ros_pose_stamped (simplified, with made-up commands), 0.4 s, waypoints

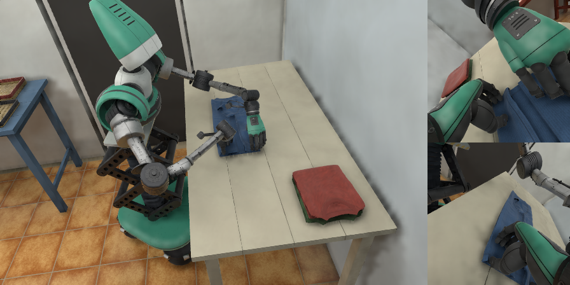R 421 -119 820, -1 3 -100, -14 99 3, 32, tips 15 24 125, 21 70 125, 4 71 125, -12 71 121, -28 73 109. L 554 -100 818, -1 -3 -100, -15 99 -2, 32, tips 15 -24 124, 21 -70 125, 4 -71 125, -12 -69 122, -27 -71 109. Base. Camera 530 -1162 1751, -11 76 -65, 99 5 -11
right_pose: {position: {x: 0.4212, y: -0.1187, z: 0.8201}, orientation: {x: 0.071, y: -0.997, z: -0.016, w: 0.002}}
right_gripper: {position: 0.0319}
right_thumb: {thumb_x: 0.0155, thumb_y: 0.0236, thumb_z: 0.1247}
right_index: {index_x: 0.0209, index_y: 0.0699, index_z: 0.1252}
right_middle: {middle_x: 0.0039, middle_y: 0.0710, middle_z: 0.1250}
right_ring: {ring_x: -0.0122, ring_y: 0.0707, ring_z: 0.1215}
right_little: {little_x: -0.0276, little_y: 0.0732, little_z: 0.1089}
left_pose: {position: {x: 0.5544, y: -0.0998, z: 0.8184}, orientation: {x: 0.073, y: -0.997, z: 0.013, w: 0.004}}
left_gripper: {position: 0.0318}
left_thumb: {thumb_x: 0.0153, thumb_y: -0.0237, thumb_z: 0.1240}
left_index: {index_x: 0.0213, index_y: -0.0703, index_z: 0.1251}
left_middle: {middle_x: 0.0040, middle_y: -0.0706, middle_z: 0.1252}
left_ring: {ring_x: -0.0123, ring_y: -0.0691, ring_z: 0.1215}
left_little: {little_x: -0.0274, little_y: -0.0711, little_z: 0.1092}
base: {forward: 0.0000, left: 0.0000, turn_left: 0.000}

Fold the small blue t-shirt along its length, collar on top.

right_pose: {position: {x: 0.4205, y: -0.1185, z: 0.8167}, orientation: {x: 0.071, y: -0.997, z: -0.016, w: 0.002}}
right_gripper: {position: 0.0318}
right_thumb: {thumb_x: 0.0150, thumb_y: 0.0233, thumb_z: 0.1237}
right_index: {index_x: 0.0209, index_y: 0.0701, index_z: 0.1252}
right_middle: {middle_x: 0.0039, middle_y: 0.0712, middle_z: 0.1243}
right_ring: {ring_x: -0.0122, ring_y: 0.0706, ring_z: 0.1215}
right_little: {little_x: -0.0276, little_y: 0.0730, little_z: 0.1089}
left_pose: {position: {x: 0.5548, y: -0.0989, z: 0.8150}, orientation: {x: 0.073, y: -0.997, z: 0.012, w: 0.004}}
left_gripper: {position: 0.0251}
left_thumb: {thumb_x: 0.0152, thumb_y: -0.0274, thumb_z: 0.1241}
left_index: {index_x: 0.0203, index_y: -0.0675, index_z: 0.1245}
left_middle: {middle_x: 0.0040, middle_y: -0.0682, middle_z: 0.1252}
left_ring: {ring_x: -0.0123, ring_y: -0.0636, ring_z: 0.1215}
left_little: {little_x: -0.0275, little_y: -0.0650, little_z: 0.1092}
